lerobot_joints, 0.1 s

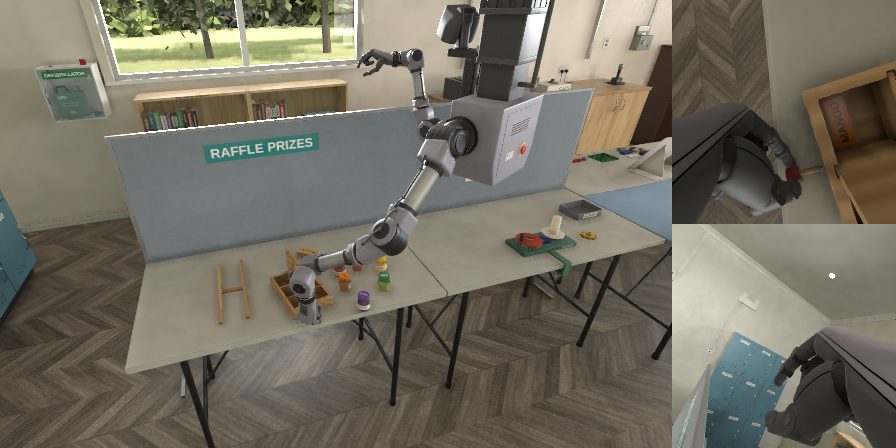R joints 66 -7 98 45 -82 -4, 644 -37 1528, 41 68 -61, 48 40 78, 15, tips 15 25 124, 22 68 126, 5 43 74, -11 40 66, -27 38 59. L joints -9 48 59 69 -65 64, 256 598 794, 9 -74 -66, 6 -66 75, 5, tips 16 -32 124, 22 -59 125, 5 -44 66, -12 -42 59, -27 -39 54. Torso joints 581. Base. Camera -575 1248 1789, 64 -58 -50, -68 -73 -2
{"right_j1.pos": 65.6, "right_j2.pos": -7.2, "right_j3.pos": 98.5, "right_j4.pos": 45.4, "right_j5.pos": -82.0, "right_j6.pos": -4.2, "right_grip.pos": 16, "right_thumb_x.pos": 15.0, "right_thumb_y.pos": 25.3, "right_thumb_z.pos": 124.1, "right_index_x.pos": 22.3, "right_index_y.pos": 67.8, "right_index_z.pos": 125.6, "right_middle_x.pos": 5.0, "right_middle_y.pos": 43.3, "right_middle_z.pos": 74.1, "right_ring_x.pos": -11.3, "right_ring_y.pos": 40.3, "right_ring_z.pos": 65.7, "right_little_x.pos": -27.1, "right_little_y.pos": 37.7, "right_little_z.pos": 59.3, "left_j1.pos": -8.9, "left_j2.pos": 48.5, "left_j3.pos": 58.8, "left_j4.pos": 69.3, "left_j5.pos": -65.4, "left_j6.pos": 64.4, "left_grip.pos": 5, "left_thumb_x.pos": 15.7, "left_thumb_y.pos": -31.6, "left_thumb_z.pos": 124.4, "left_index_x.pos": 21.5, "left_index_y.pos": -59.2, "left_index_z.pos": 125.4, "left_middle_x.pos": 5.0, "left_middle_y.pos": -44.4, "left_middle_z.pos": 66.5, "left_ring_x.pos": -11.6, "left_ring_y.pos": -41.8, "left_ring_z.pos": 58.8, "left_little_x.pos": -27.5, "left_little_y.pos": -39.2, "left_little_z.pos": 53.8, "t1.pos": 580.9, "forward.pos": 0.0, "left.pos": 0.0, "turn_left.pos": 0.0}

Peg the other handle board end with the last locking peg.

{"right_j1.pos": 65.6, "right_j2.pos": -7.2, "right_j3.pos": 98.5, "right_j4.pos": 45.4, "right_j5.pos": -82.0, "right_j6.pos": -4.2, "right_grip.pos": 16, "right_thumb_x.pos": 15.1, "right_thumb_y.pos": 25.2, "right_thumb_z.pos": 124.1, "right_index_x.pos": 22.7, "right_index_y.pos": 67.7, "right_index_z.pos": 125.6, "right_middle_x.pos": 5.0, "right_middle_y.pos": 43.2, "right_middle_z.pos": 73.4, "right_ring_x.pos": -11.5, "right_ring_y.pos": 40.3, "right_ring_z.pos": 65.8, "right_little_x.pos": -27.3, "right_little_y.pos": 37.7, "right_little_z.pos": 59.4, "left_j1.pos": -8.3, "left_j2.pos": 48.3, "left_j3.pos": 58.7, "left_j4.pos": 68.8, "left_j5.pos": -65.7, "left_j6.pos": 64.7, "left_grip.pos": 0, "left_thumb_x.pos": 16.7, "left_thumb_y.pos": -36.0, "left_thumb_z.pos": 123.5, "left_index_x.pos": 21.5, "left_index_y.pos": -54.9, "left_index_z.pos": 124.1, "left_middle_x.pos": 5.0, "left_middle_y.pos": -44.4, "left_middle_z.pos": 66.6, "left_ring_x.pos": -11.6, "left_ring_y.pos": -41.8, "left_ring_z.pos": 58.3, "left_little_x.pos": -27.5, "left_little_y.pos": -39.2, "left_little_z.pos": 53.9, "t1.pos": 580.9, "forward.pos": 0.0, "left.pos": 0.0, "turn_left.pos": 0.0}
